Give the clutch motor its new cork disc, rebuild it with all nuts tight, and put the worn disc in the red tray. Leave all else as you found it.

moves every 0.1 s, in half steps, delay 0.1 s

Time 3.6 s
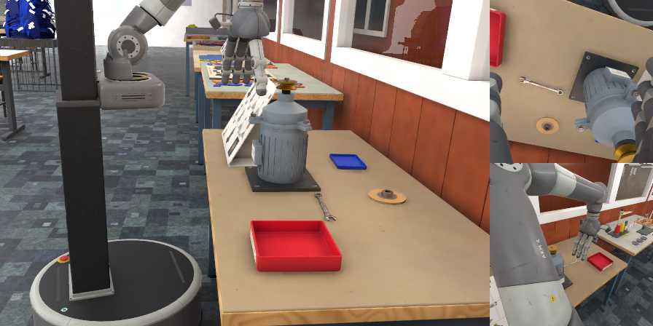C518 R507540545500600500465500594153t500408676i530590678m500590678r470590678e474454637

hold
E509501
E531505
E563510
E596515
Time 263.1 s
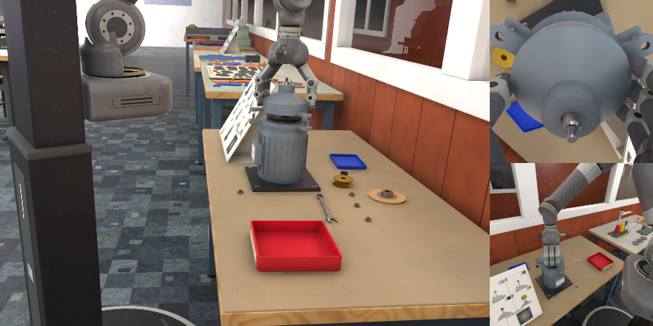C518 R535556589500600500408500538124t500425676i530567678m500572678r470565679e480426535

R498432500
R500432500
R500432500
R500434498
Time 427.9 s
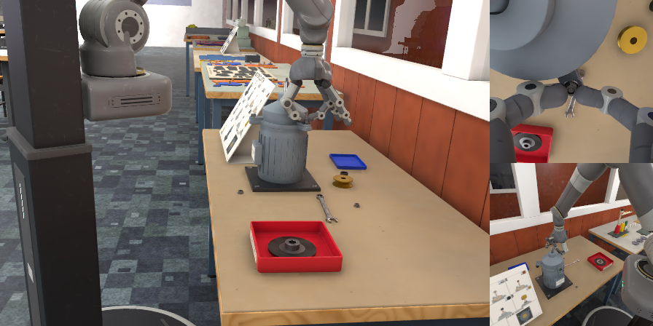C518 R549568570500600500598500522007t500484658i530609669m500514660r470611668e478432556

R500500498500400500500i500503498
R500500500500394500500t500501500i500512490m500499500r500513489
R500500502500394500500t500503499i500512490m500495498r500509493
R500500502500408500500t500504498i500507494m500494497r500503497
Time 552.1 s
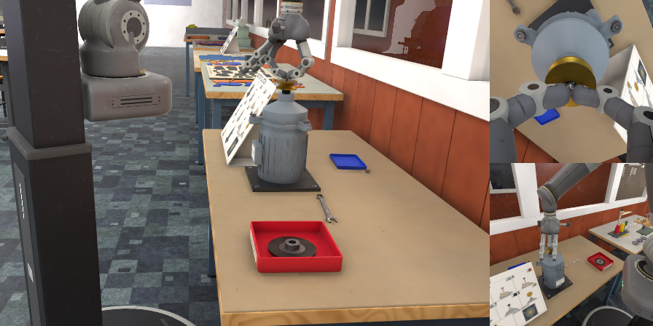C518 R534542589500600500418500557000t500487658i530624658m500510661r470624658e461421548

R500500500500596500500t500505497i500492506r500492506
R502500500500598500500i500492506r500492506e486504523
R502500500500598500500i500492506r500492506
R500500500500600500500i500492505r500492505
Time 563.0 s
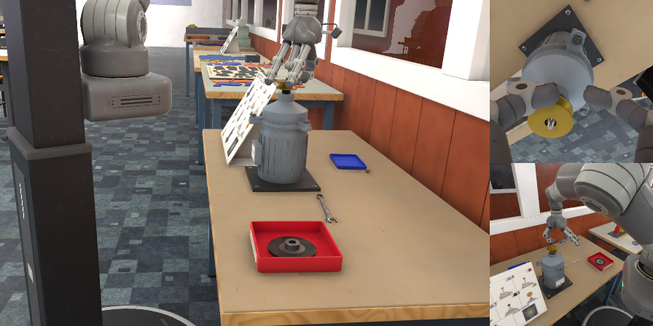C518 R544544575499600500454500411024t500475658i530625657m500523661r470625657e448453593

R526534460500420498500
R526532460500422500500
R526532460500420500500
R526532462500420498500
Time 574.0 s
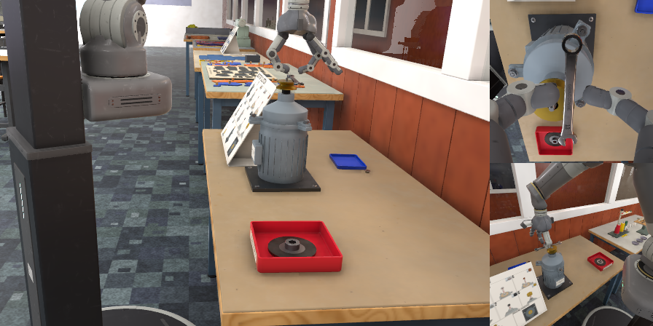C518 R540539599500600500600500506024t500475658i530624657m500522660r470624657e454430569

R500490498
hold
hold
hold
Rt500497502i500499501m500503502r500499501
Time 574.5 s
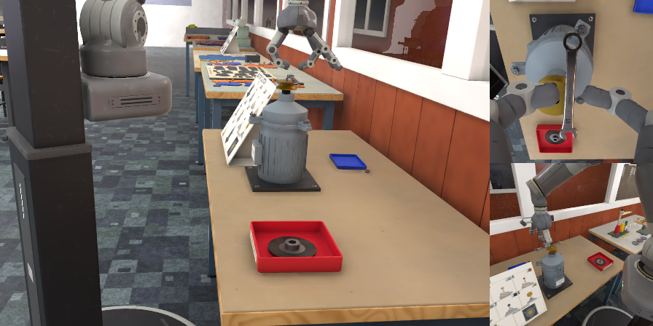C518 R540536598500600500600500506024t500475658i530624657m500522660r470624657e454430568

Rt500483514i500491508m500517513r500491508
Rt500461521i500479515m500542520r500479515
Rt500445517i500470519m500556516r500471519
Rt500447505i500474514m500550505r500475514
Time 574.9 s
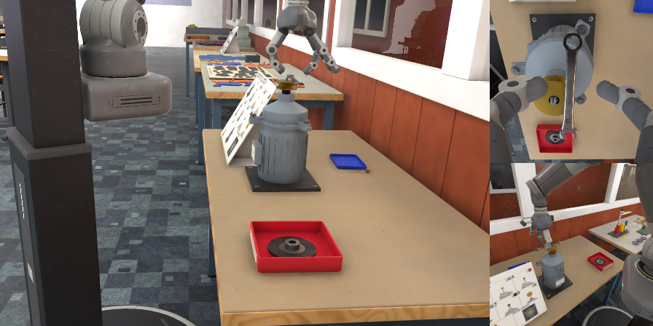C518 R540537598500600500600500506073t500453675i530612667m500549678r470612667e454430568

Rt500468499r500484508
Rt500482496i500493503m500514497r500492503
hold
hold
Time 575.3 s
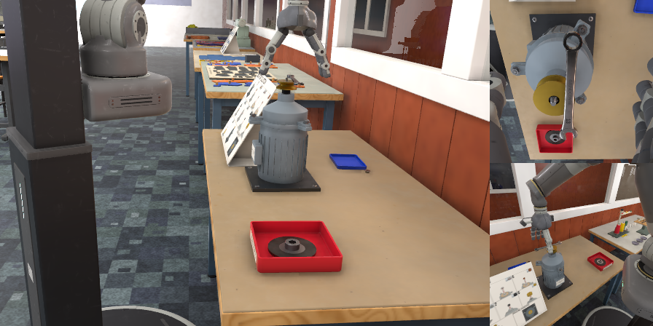C518 R540537598500600500600500506153t500410677i530591678m500589678r470591678e454430568

R499508510t500506499i500491500m500491500r500492500
R498516518t500511500i500488500m500488500r500488500
R498520522t500511500i500489500m500489500r500489500
R496518520t500509499i500489499m500490499r500490499
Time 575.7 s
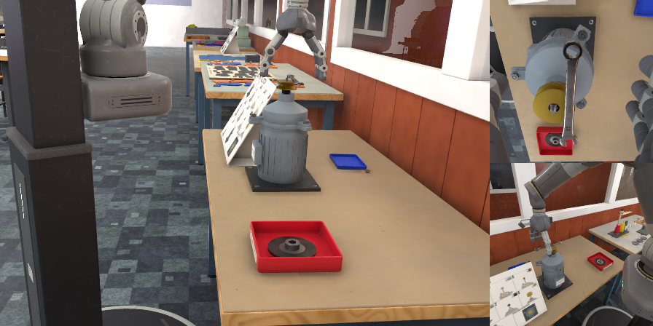C518 R540539601500600500600500506140t500417677i530581678m500580679r470581679e454431570

R497510512t500507499i500489499m500489499r500490499
R500502504t500507500i500489500m500489500r500489500
Rt500507500i500488500m500488500r500488500
Rt500507500i500487500m500487500r500488500
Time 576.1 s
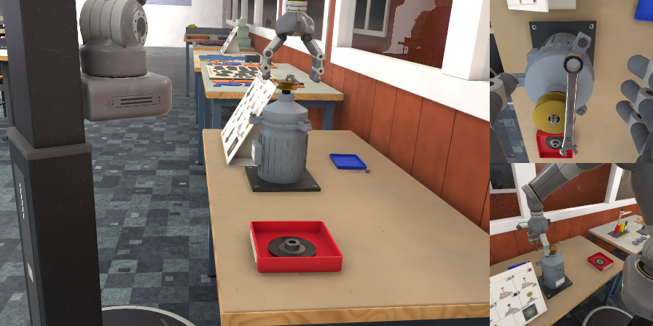C518 R539541603500600500600500506120t500425676i530568678m500568678r470568678e454432571

Rt500508500i500488500m500488500r500488500
Rt500508499i500488500m500488500r500488500
Rt500509499i500488500m500488500r500488500
Rt500510500i500488500m500488500r500488500
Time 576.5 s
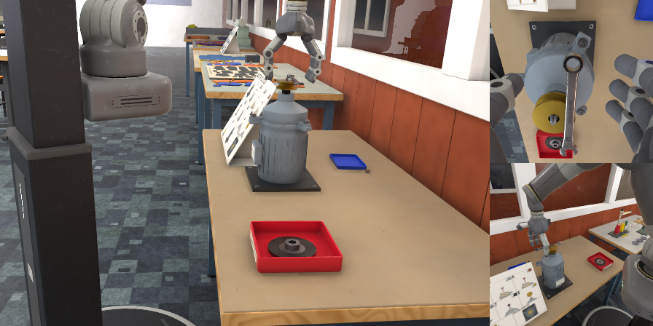C518 R539541603500600500600500506100t500432676i530555678m500555678r470556678e454432571

Rt500510500i500488500m500488500r500488500
Rt500511500i500488500m500488500r500488500
Rt500511500i500488500m500488500r500488500
Rt500511500i500488500m500488500r500488500
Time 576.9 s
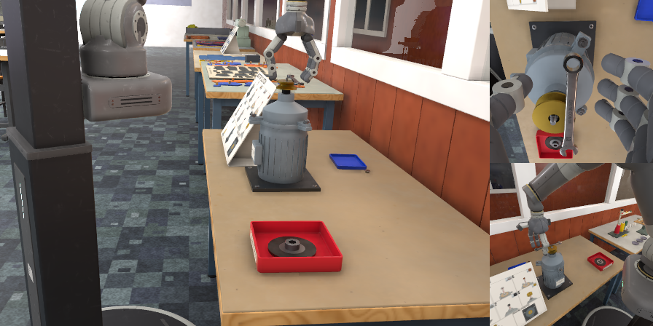C518 R539541603500600500600500506071t500445676i530539678m500539678r470540678e454432571

Rt500512500i500489500m500489500r500488500
Rt500512500i500495500m500495500r500495500
Rt500512500i500496500m500496500r500495500
Rt500512500
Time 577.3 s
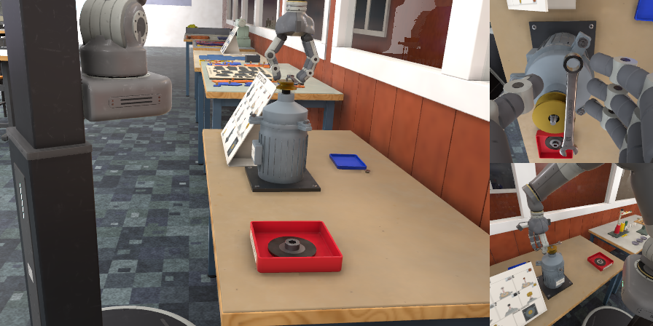C518 R539541603500600500600500506048t500457676i530528678m500528678r470529678e454432571

Rt500512500
Rt500502500i500498500m500498500r500498500
Rt500503500i500499500m500499500r500499500
Rt500502500
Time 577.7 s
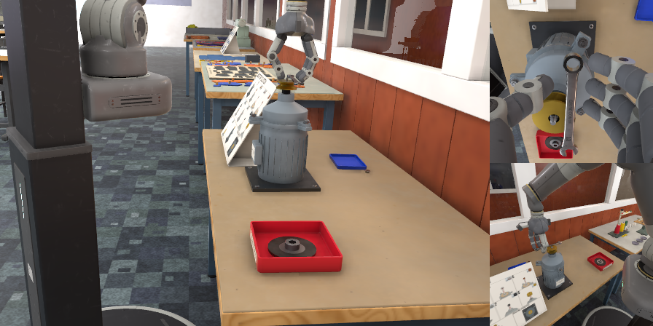C518 R539541603500600500600500506036t500467676i530526678m500526678r470526678e454432571

Rt500506499i500498500m500498500r500498500
Rt500501500i500500501m500501500r500501500
Rt500503499i500499500m500499500r500499500
Rt500501500i500501500m500501500r500501500
Rr500501500
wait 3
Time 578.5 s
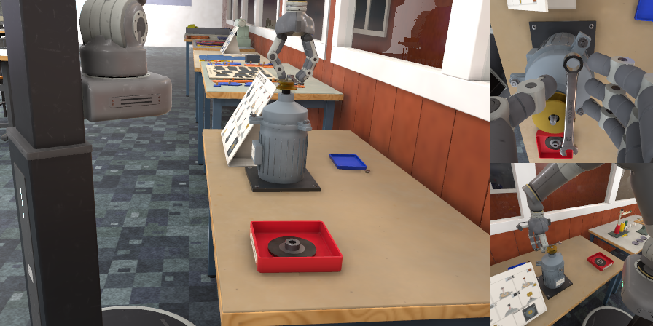C518 R539541603500600500600500506032t500471676i530526678m500526678r470526678e454432571

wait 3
R502502500
R504504500500498500500t500504500i500496500m500496500r500496500
R502504500i500495500m500495500r500495500
Rt500504500i500495500r500495500
R500500498t500504500i500495500m500495500r500495500
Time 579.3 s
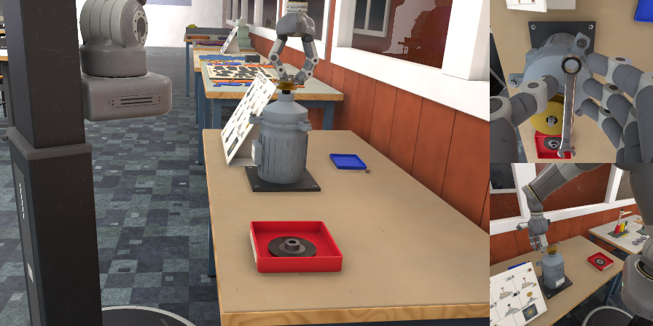C518 R540541603500600500600500507026t500474676i530523678m500523678r470523678e455433572

Rt500504500i500495500m500495500r500495500
Rt500504500i500495500m500495500r500495500
R500500500t500504500i500495500m500495500r500495500
Rt500504500i500495500m500495500r500495500
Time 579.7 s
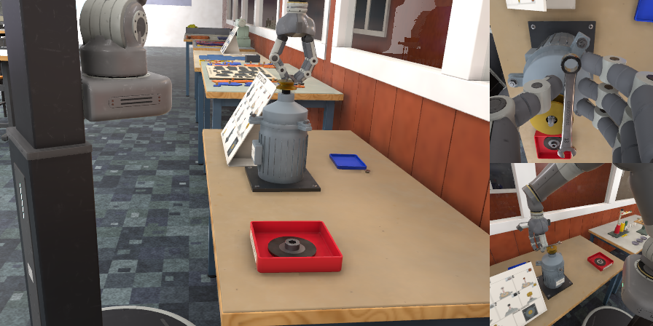C518 R540541603500600500600500507016t500478676i530517678m500517678r470518678e455433572

Rt500504500i500495500m500495500r500495500
Rt500499500i500499500m500495500r500495500
Rm500495500r500499500
Rt500503499i500497499m500499499r500497499
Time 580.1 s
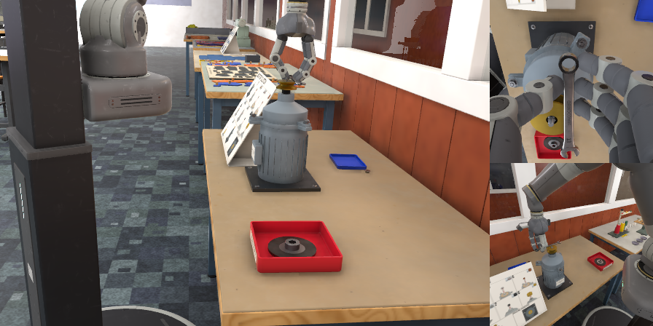C518 R540541603500600500600500507011t500479676i530515679m500513678r470514679e455433572

Rt500512496i500493498m500496498r500495498
Rt500519492i500490496m500493496r500492496
Rt500520492i500489496m500491497r500490496
Rm500491496
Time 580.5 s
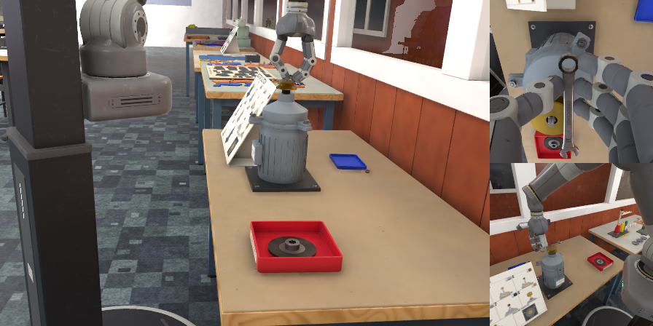C518 R540541603500600500600500507008t500481675i530513678m500512678r470513678e455433572

hold
hold
R498480500500498500500
R494464499500496500500
R480466496500492500500
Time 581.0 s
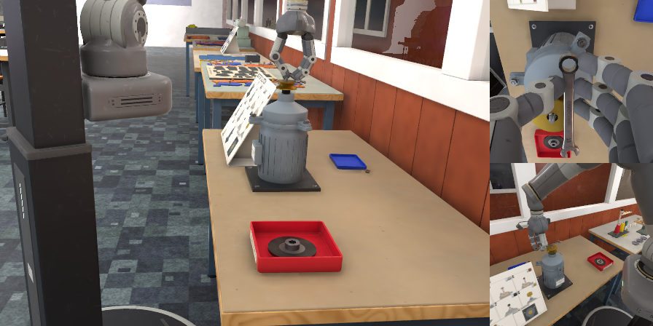C518 R540540603500600500600500507007t500481675i530513678m500512678r470513678e455432571

R462480494500484500500
R440494494500474498500
R422506493500468498500
R411518489500462498500
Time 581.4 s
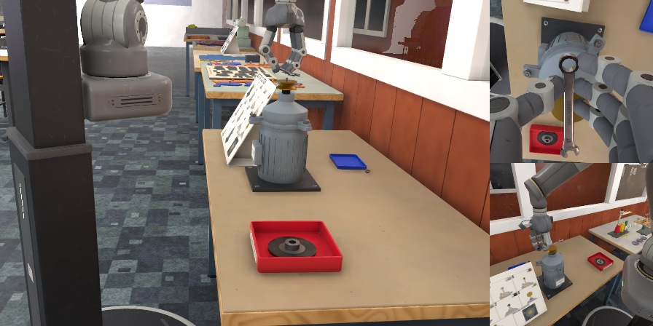C518 R529536602501600501597499523007t500481675i530513678m500512678r470513678e449426564

R405524489500456496500
R405526489500454496500
R407526489500452498500e471476447
R411528489500452498500
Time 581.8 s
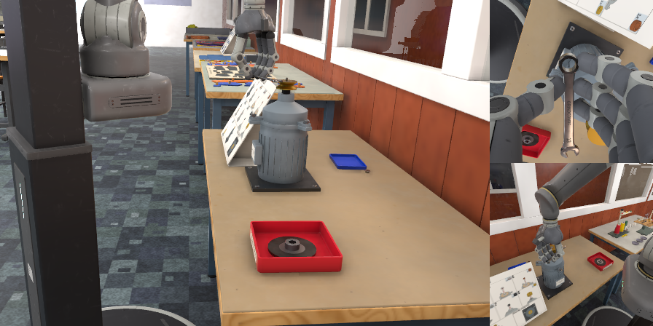C518 R508541600504600503584495554007t500481675i530513678m500512678r470513678e440418550

R411530489500454498500
R409536489502454498500
R413542490502456500500
R427550491502462500500
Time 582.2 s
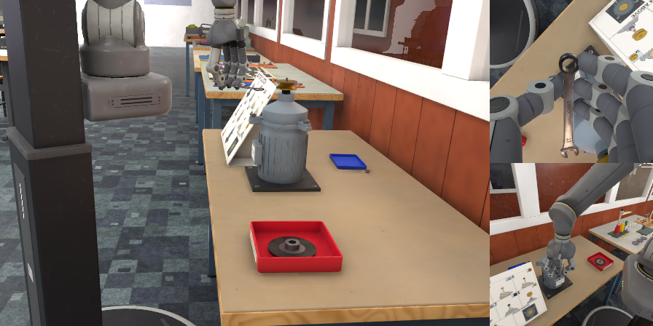C518 R491548598505600505563493578007t500481675i530513678m500512678r470513678e437414539

R442556495502466500500
R464558495502472500500
R482556496502480500500
R494544497
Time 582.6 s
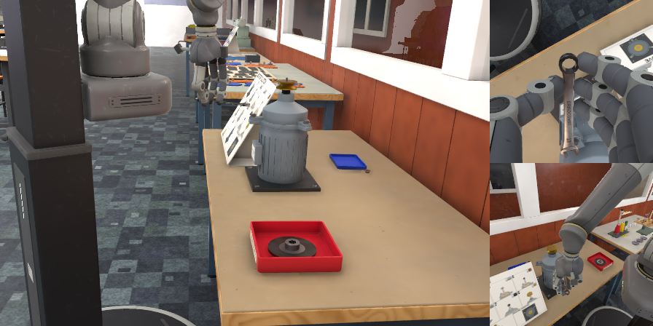C518 R477561596503600507538492592007t500481675i530513678m500512678r470513678e436415542

R500528500500498500500
R500514500
hold
hold
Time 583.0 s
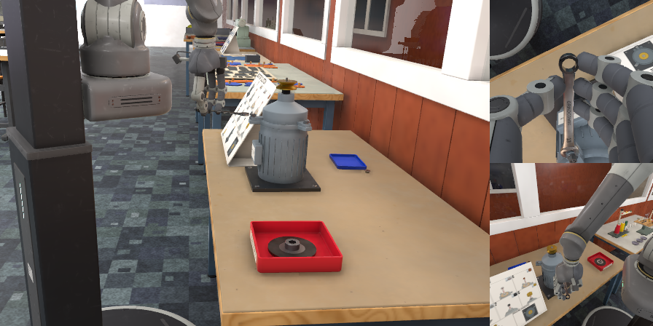C518 R477567596503600508535492593007t500481675i530513678m500512678r470513678e437417549

hold
R504498496502500500500
R507498495
R509498495502500498500
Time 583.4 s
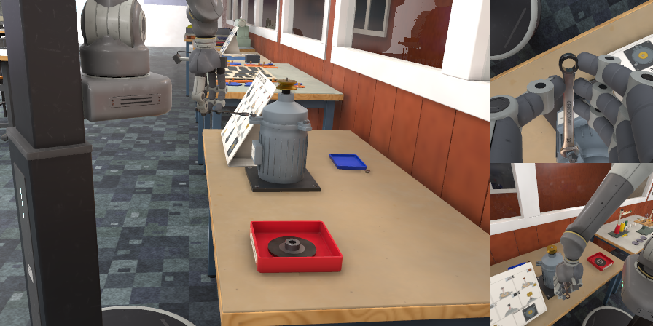C518 R477567596503600508535491593007t500481675i530513678m500512678r470513678e437417548

R508498499
R508500501500500500500
R508500501
R506500499
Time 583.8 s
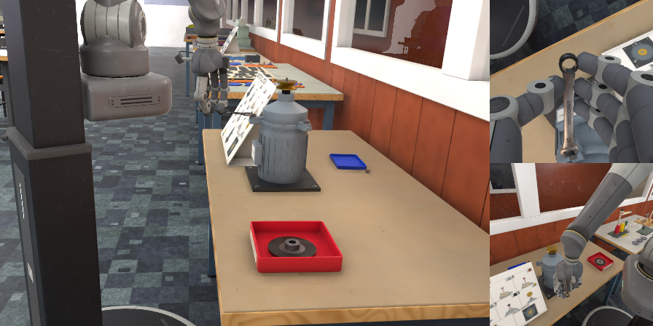C518 R479567596503600509535490593007t500481675i530513678m500512678r470513678e438417548

R506498499
R506500499
R506500501
hold
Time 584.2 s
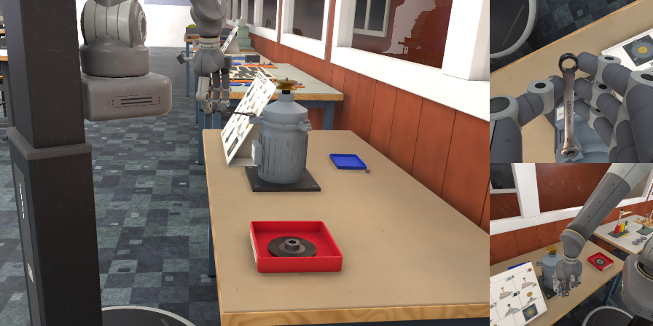C518 R480567595503600509535490593007t500481675i530513678m500512678r470513678e439417548

hold
Rt500517493i500488495
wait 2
R504500498
R506500499
R508500499
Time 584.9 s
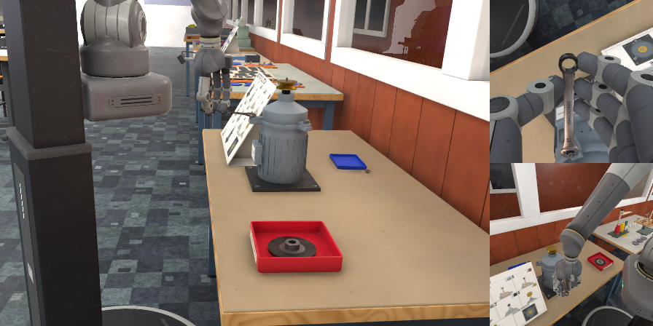C518 R481567596503600509535490593007t500481675i530513678m500512678r470513678e439417548

R506498501
R506498501
R506500501
R504500500500502500500
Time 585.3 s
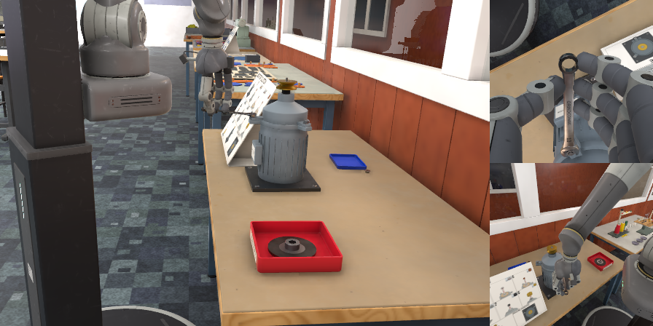C518 R482567596503600509535490593007t500481675i530513678m500512678r470513678e439417549

R504500504500504500500
R505500509500508500500
R505500513500512500500
R509498515500516498500
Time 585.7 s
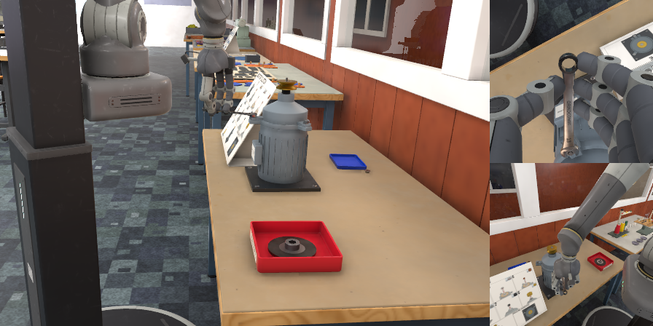C518 R483567597503600509539491592007t500481675i530513678m500511678r470513678e439418550

R510498519500520498500
R512500521500524500500e487510527
R514500523500526500500e487512529
R518500524500526500500e490512525
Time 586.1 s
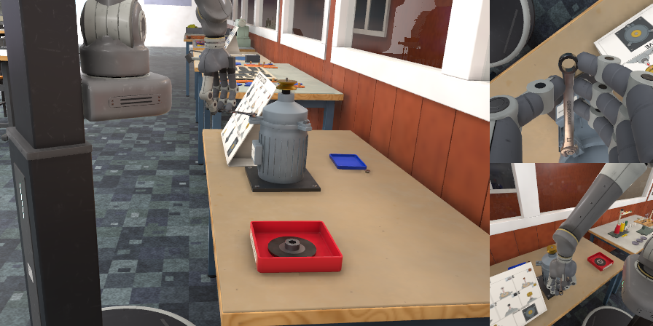C518 R485567601505600508552491585007t500481675i530513678m500511678r470513678e437419554

R518500522500526500500
R520500522500526498500
R520498522500526498500
R518498518500524500500
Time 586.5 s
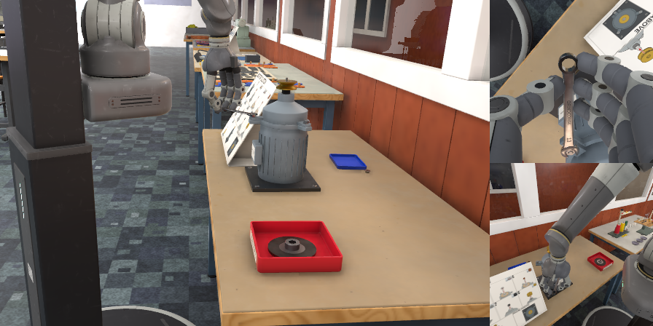C518 R488567606507600507568491573007t500481675i530513678m500511678r470513678e435422560

R519498516502520500500
R515500511500516500500
R513500509500514498500
R510500505500510498500
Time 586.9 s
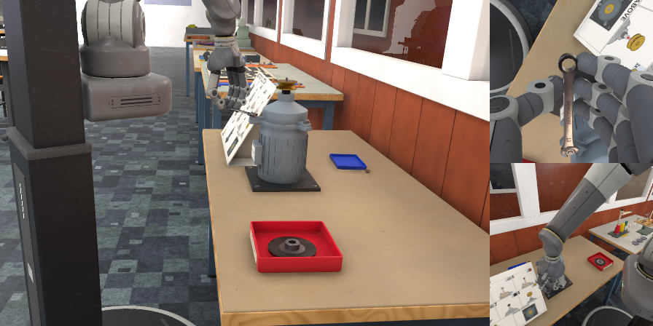C518 R492567610507600506579491561007t500481675i530513678m500511678r470513678e435425564

R508500503500506500500
hold
hold
hold
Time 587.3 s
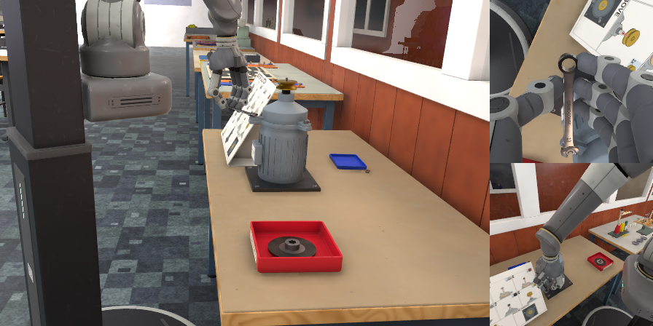C518 R493567611508600505582491556007t500481675i530513678m500511678r470513678e434426566

R508498505500508498500
R515498509500516500500
R521500512500522500500
R525500512500524500500
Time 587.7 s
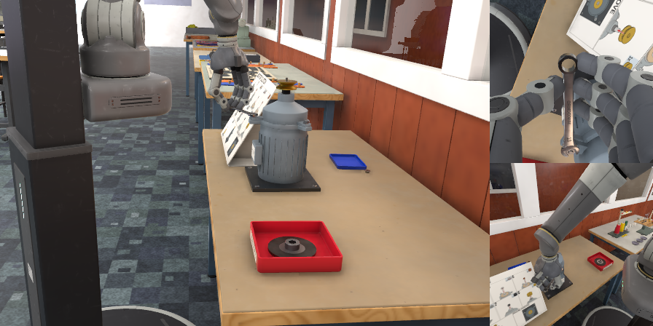C518 R495567612508600505586491551007t500481675i530513678m500511678r470513678e434427568

R521500510500520500500
R517500508500514498500
R510498503500508498500
Rm500492497r500489495
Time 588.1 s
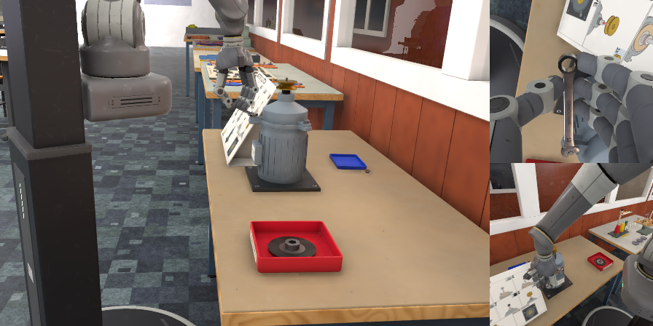C518 R499567614509600503592491537007t500481675i530513678m500511678r470513678e434430572

hold
hold
R500500498500496500500
R496500496500494500500
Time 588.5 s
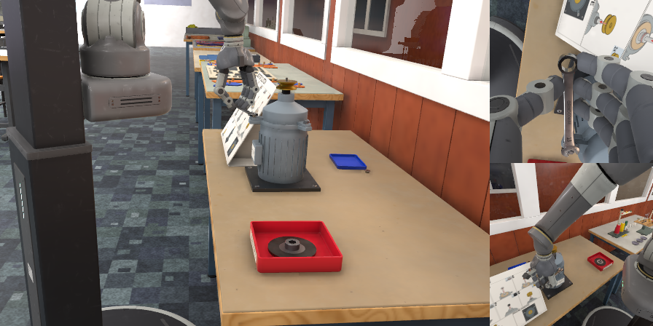C518 R499567614509600503593491536007t500481675i530512678m500511678r470513678e433430572

R494500495500492500500
R492500495500490500500
R492500499
R492500503
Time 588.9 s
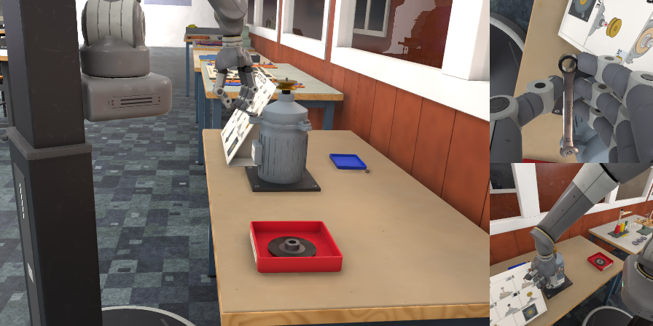C518 R498567613508600504590491542007t500481675i530513678m500511678r470512678e434429571

hold
hold
R500498500
hold
hold
